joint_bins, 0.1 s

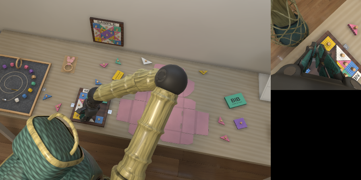R joints 122 0 50 124 -51 -26 -57, 396 183 841, -29 24 -93, 64 77 0, 10. Torso joints 605. Base. Camera 22 -312 2251, 42 22 -88, 51 -86 3

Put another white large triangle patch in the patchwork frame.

128 129 128 129 127 130 128 58 128 128 128 128
